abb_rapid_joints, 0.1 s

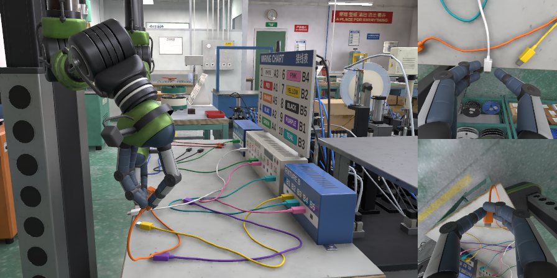R joints 52 -11 110 25 -68 139, 334 -480 172, -1 1 -100, -97 24 1, 1, tips 0 -10 143, 12 1 141, -12 16 147. L joints -70 -3 81 8 -39 168, 210 -176 51, -1 0 -100, 21 -98 0, 23, tips 0 21 145, 12 -20 146, -12 -20 146. Torso joints 816. Base. Camera 497 -982 383, -13 97 -22, 99 13 0
T_ROB_R: MoveAbsJ [52.4,-11.5,110.1,25.2,-68.0,138.6], vmax, fine, tool0;
T_ROB_R: g_MoveTo 1.1;
T_ROB_R: Set_thumb [0.0,-9.8,142.6];
T_ROB_R: Set_index [11.5,1.1,141.5];
T_ROB_R: Set_middle [-11.5,15.8,147.3];
T_ROB_L: MoveAbsJ [-70.3,-2.6,80.8,8.4,-39.0,168.2], vmax, fine, tool0;
T_ROB_L: g_MoveTo 23.3;
T_ROB_L: Set_thumb [0.0,20.7,145.0];
T_ROB_L: Set_index [11.5,-19.7,146.4];
T_ROB_L: Set_middle [-11.5,-19.7,146.3];
Set_torso [815.8];
Set_base [0.0,0.0,0.0];

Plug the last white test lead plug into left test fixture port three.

T_ROB_R: g_MoveTo 0.0;
T_ROB_R: Set_thumb [0.0,5.6,134.8];
T_ROB_R: Set_index [11.5,-2.9,139.5];
T_ROB_R: Set_middle [-11.5,-4.4,138.6];
T_ROB_L: MoveAbsJ [-71.0,-1.4,75.2,5.7,-34.1,171.4], vmax, fine, tool0;
T_ROB_L: g_MoveTo 27.8;
T_ROB_L: Set_thumb [0.0,22.9,145.0];
T_ROB_L: Set_index [11.5,-22.0,146.4];
T_ROB_L: Set_middle [-11.5,-22.1,146.3];
Set_base [0.1,0.0,0.0];
